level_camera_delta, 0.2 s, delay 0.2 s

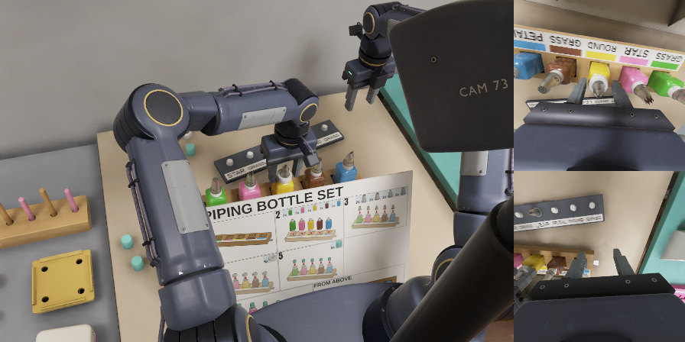R 290 769 844, 0 100 0, 89 0 45, 52. L 107 840 669, -1 100 0, -94 -1 -34, 47. Base. Camera 951, 4 78 63, 100 -5 0

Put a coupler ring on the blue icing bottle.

R435531545524500511500 L474443511496478498506 B500500500
